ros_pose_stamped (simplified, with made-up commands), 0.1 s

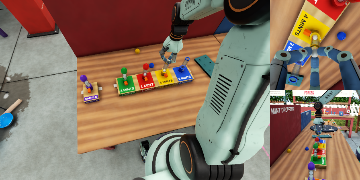R 443 -101 166, -1 -1 -100, 100 2 -1, 12, tips 0 -15 146, 12 7 146, -12 6 146. Base. Head -14 62. Camera 34 194 685, 45 -11 -88, -24 -97 0
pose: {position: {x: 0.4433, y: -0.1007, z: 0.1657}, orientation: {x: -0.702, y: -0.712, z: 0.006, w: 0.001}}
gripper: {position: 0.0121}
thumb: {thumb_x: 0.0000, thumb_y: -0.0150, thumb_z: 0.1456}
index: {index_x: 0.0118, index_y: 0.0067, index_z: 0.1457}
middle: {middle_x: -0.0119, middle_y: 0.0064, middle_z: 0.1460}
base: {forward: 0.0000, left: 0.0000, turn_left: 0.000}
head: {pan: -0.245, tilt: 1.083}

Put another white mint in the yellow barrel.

pose: {position: {x: 0.4433, y: -0.1006, z: 0.1617}, orientation: {x: -0.702, y: -0.713, z: 0.004, w: 0.002}}
gripper: {position: 0.0118}
thumb: {thumb_x: 0.0000, thumb_y: -0.0160, thumb_z: 0.1456}
index: {index_x: 0.0128, index_y: 0.0077, index_z: 0.1457}
middle: {middle_x: -0.0129, middle_y: 0.0074, middle_z: 0.1460}
head: {pan: -0.242, tilt: 1.083}
